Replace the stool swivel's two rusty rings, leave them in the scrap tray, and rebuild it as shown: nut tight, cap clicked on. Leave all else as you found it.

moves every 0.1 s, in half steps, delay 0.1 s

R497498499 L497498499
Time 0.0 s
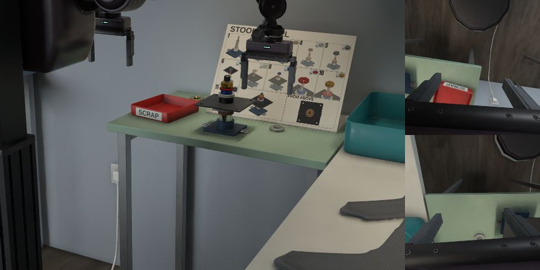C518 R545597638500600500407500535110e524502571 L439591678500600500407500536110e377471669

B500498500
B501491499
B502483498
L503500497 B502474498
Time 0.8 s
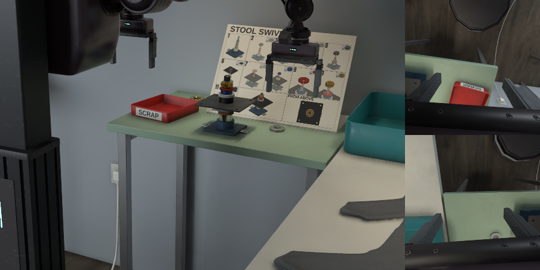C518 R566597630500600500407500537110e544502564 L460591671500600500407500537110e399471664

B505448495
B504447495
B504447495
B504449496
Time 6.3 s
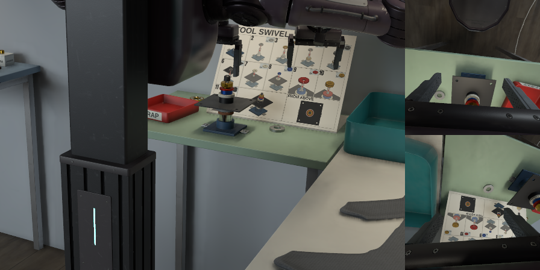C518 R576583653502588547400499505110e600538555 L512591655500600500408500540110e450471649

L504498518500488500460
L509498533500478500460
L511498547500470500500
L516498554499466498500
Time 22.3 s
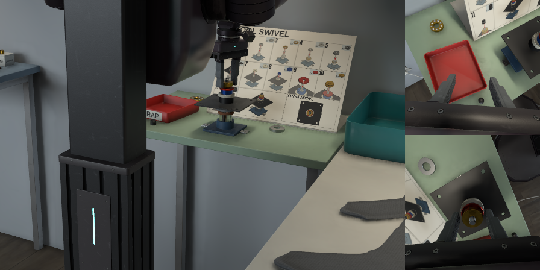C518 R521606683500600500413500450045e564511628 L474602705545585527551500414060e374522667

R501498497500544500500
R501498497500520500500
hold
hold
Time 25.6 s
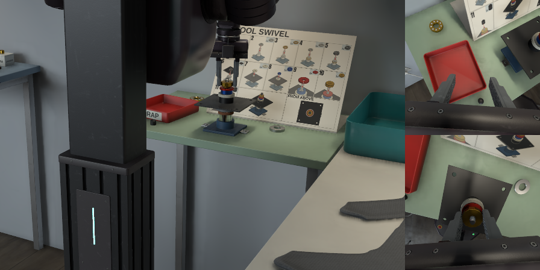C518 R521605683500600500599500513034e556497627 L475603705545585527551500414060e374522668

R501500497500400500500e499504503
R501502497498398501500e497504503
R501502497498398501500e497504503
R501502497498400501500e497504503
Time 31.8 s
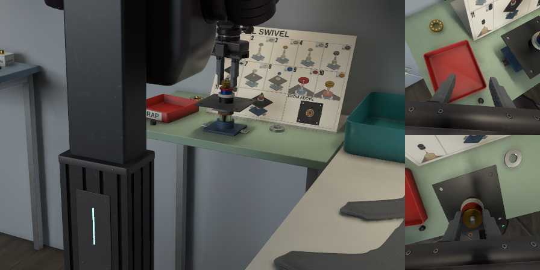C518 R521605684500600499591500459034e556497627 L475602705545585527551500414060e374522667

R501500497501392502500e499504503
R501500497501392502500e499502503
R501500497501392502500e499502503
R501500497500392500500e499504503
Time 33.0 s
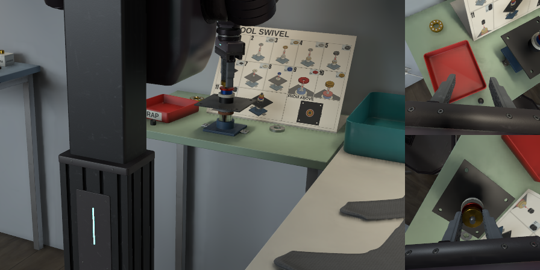C518 R521605684500600500454500589034e552493626 L475602705545585527551500414060e374522667

R503500497500456500500
R501500497500480500500
R499496496500496500500
R499496496500514500500
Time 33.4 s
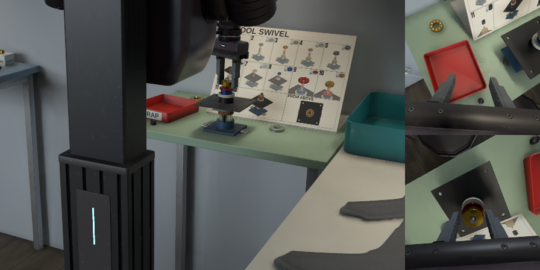C518 R521605683500600500429500571045e550492626 L475603705545585527551500414060e374522667

R501498497500534500500
R501498497500566500500
R501498497500594500500
R501500497502606499500
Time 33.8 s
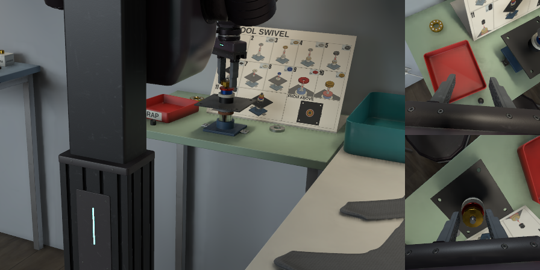C518 R521605683500600499460501592045e554495626 L475602705545585527551500414060e374522667

R501500497502608499500
R501498497500608500500
R501498497500608500500
R499500496500608500500
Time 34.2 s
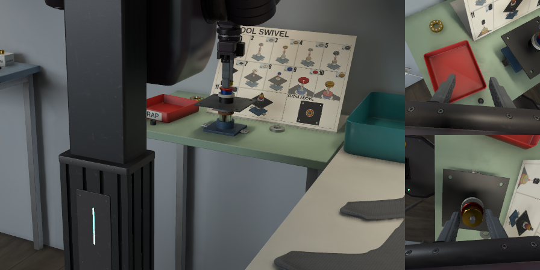C518 R521605684500600500540500591045e559502627 L475602705545585527551500414060e374522667

R501500497500608500500
R501498497500608500500
R501498497500610500500
R501500496500610500500
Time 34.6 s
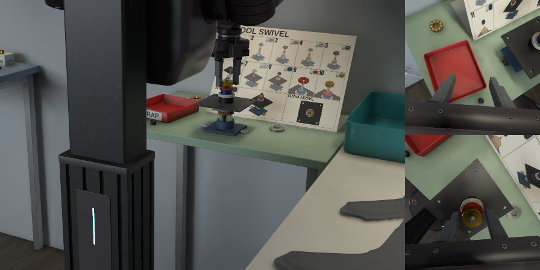C518 R521605684500600500595500532045e563509628 L475602705545585527551500414060e374522667

R501500496500608500500e503516503
R501498497499608498500e495502504
R499498498499608498500e495504504
R499500498500608500500e497504503
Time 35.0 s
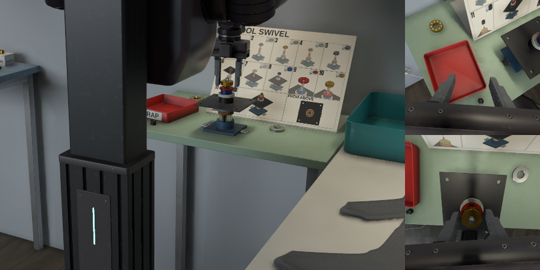C518 R521605683500600499587500451045e564511628 L475602705545585527551500414060e374522667

R501498497500608500500e496498501
R503498497502608499500e498498501
R501500496500608500500e497502503
R501498497500608500500e497504503
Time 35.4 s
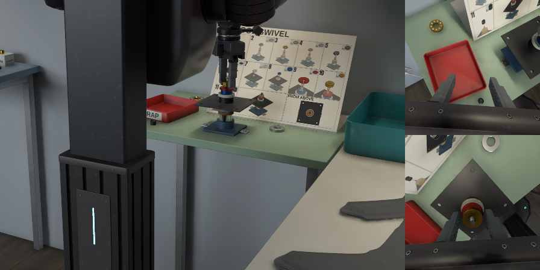C518 R521605683500600500523500403045e564511628 L475602705545585527551500414060e374522667

R501498497500608500500e495502504
R501498497500610500500e497506503
R501498497500610500500e495502504
R501500496500608500500e497504503
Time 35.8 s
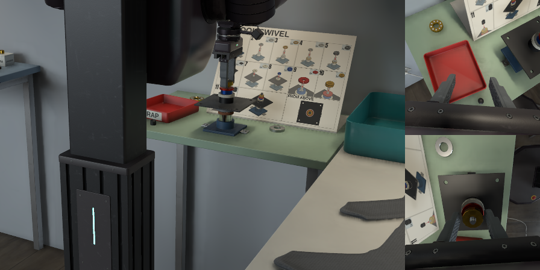C518 R521605684500600500444500417045e564511628 L475603705545585527551500414060e374522667

R499498496500602500479e495500504
R501500496500576500500
R501498497500544500500e497504503
R501500497500520500500
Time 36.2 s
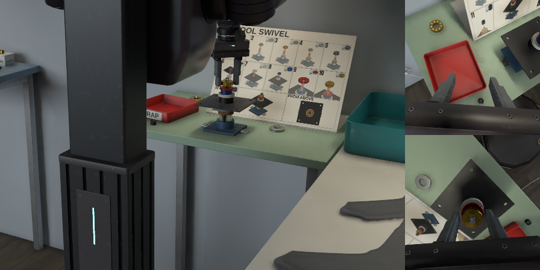C518 R521605683500600500405500469045e564511628 L475602705545585527551500414060e374522667

hold
R501498497
hold
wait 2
R501498497500486500500
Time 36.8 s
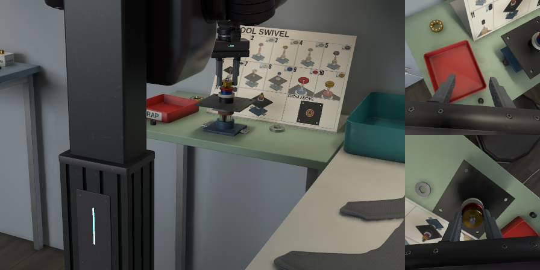C518 R521605683500600500404500474035e564511628 L475602705545585527551500414060e374522667

R501498497500466500500
R501498497500434500500
R501498497500406500500e485476501
R501498497500394500500
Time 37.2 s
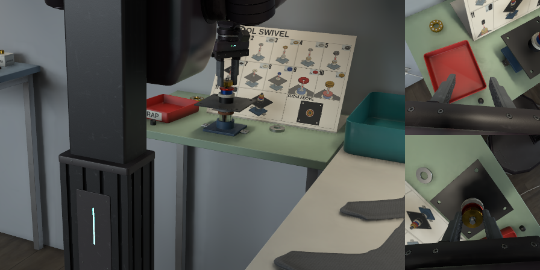C518 R521605683500600500426500433035e563508628 L475602705545585527551500414060e374522667

R501498497500392500500e481472500
R501498497500392500500
R501498497500392500500e478472499
R501498497501390502500
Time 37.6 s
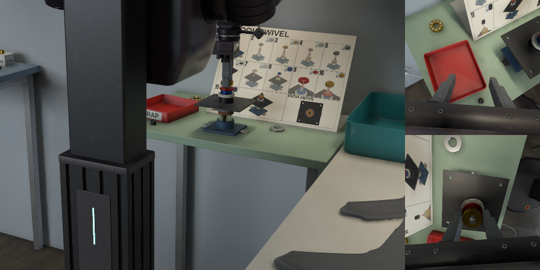C518 R521605683500600500500500400035e559502627 L475603705545585527551500414060e374522667

R501500497500390500500
R501500496500392500500
R501500496500392500500e488490502
R501500496500392500500e497502503
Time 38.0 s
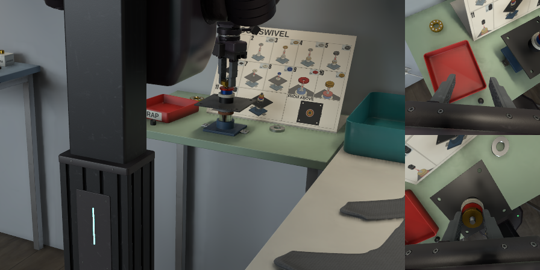C518 R521605684500600500574500433035e556497627 L475602705545585527551500414060e374522667

R501500496500392500500e499504503
R501500496500390500500e495502504
R501500496500390500500e497502503
R503500495500392500500e499506503
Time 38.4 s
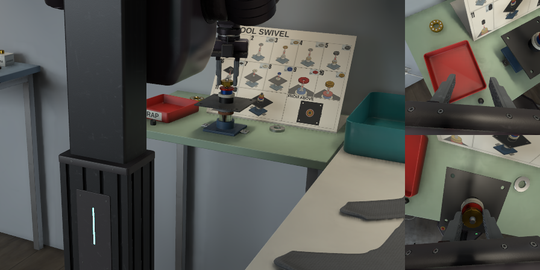C518 R521605684500600500600500509035e556497627 L475602705545585527551500414060e374522667

R503500495498392501500e501508504
R503500495500392500500e495502504
R503500495500392500500e495502504
R503500495498392501500e497508505
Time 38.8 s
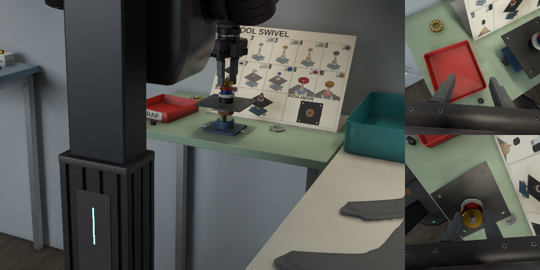C518 R521605684500600500561500579035e556497627 L475603705545585527551500414060e374522667

R503500497498392501500e499504503
R503500497500390500500e495502504
R503500497500390500500e495502504
R503500497500392500500e491498503
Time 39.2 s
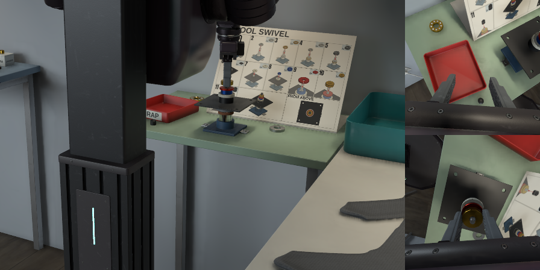C518 R521605683500600500482500598035e556497626 L475602705545585527551500414060e374522667

R503500497500398500510
R503500497500424500500
R503500497500454500500
R501498497500478500500
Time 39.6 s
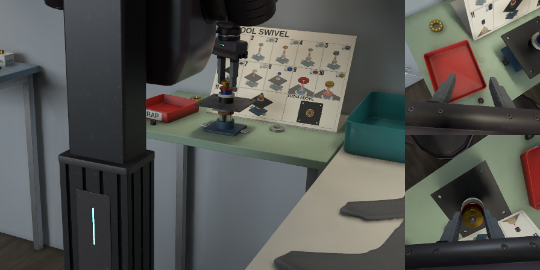C518 R521605683500600500431500572045e553494626 L475602705545585527551500414060e374522667

R501496497500496500500
R499496498500514500500
R499498498500534500500
R501500497500564500500
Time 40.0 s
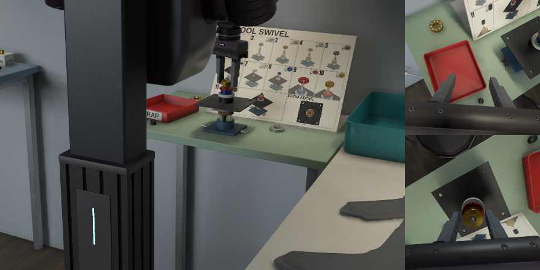C518 R521605683500600500438500579045e553494626 L475602705545585527551500414060e374522667

R501500497500588500500
R501498497500600500500
R501498497500602500500
R501498497500602500500
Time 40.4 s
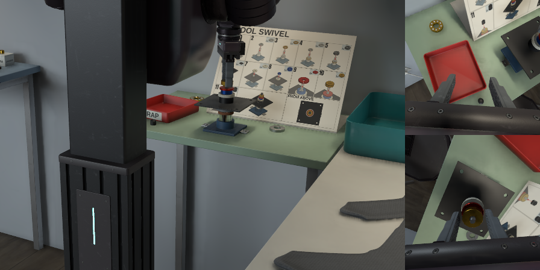C518 R521605683500600499506501600045e558500627 L475602705545585527551500414060e374522667

R501500497500602500500
R501500497500602500500
R501498496499602498500
R501498496499602498500
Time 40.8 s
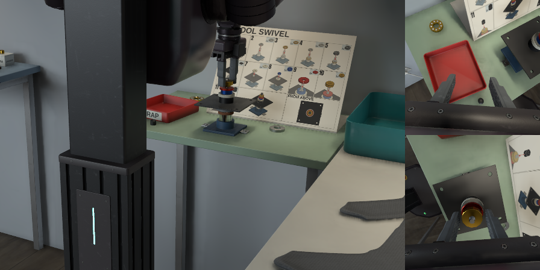C518 R521605683500600499575501567045e562507627 L475602705545585527551500414060e374522667

R501500497502600499500
R501500497502600499500e506522504
R501498497500602500500e497504503
R499498498500602500500
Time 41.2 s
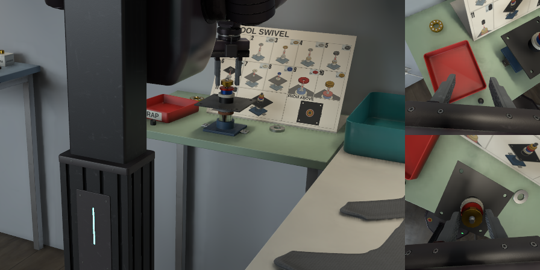C518 R522605683500600500600500495045e564510628 L475602705545585527551500414060e374522667

R499498496500602500500e495502504
R501500496500602500500
R501498497500602500500e494496502
R503500497500602500500
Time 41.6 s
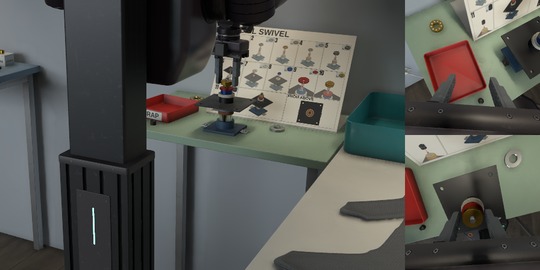C518 R521605683500600499568500426045e564511628 L475603705545585527551500414060e374522667

R501498497500602500500e494496502
R501500497500602500500
R501496497499602498500e495500504
R501498496500602500500e497504503
